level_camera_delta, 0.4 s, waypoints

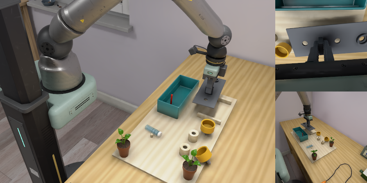R 280 606 832, 0 100 0, 46 0 89, 10. Camera 722, 0 60 80, 100 0 0

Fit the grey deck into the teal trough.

R477490519500435500496
